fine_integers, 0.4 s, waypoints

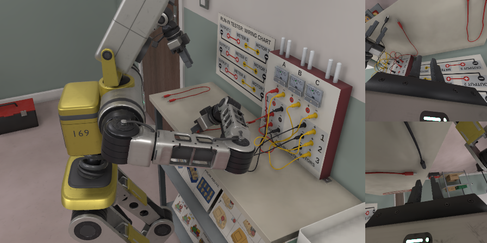R 306 170 61, -42 57 -70, -81 -59 0, 23. L 308 389 234, 45 -14 -88, 31 95 0, 23. Base. Camera 111 -972 798, 10 85 -52, 99 -13 -1
30566,16977,6078,-23350,11855,9771,2345,30819,38870,23421,4104,26236,-1012,2281,0,0,0

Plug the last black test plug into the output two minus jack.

30588,16775,1388,-23169,12092,9709,2345,30827,38883,23398,4096,26243,-1011,2281,-1,0,0
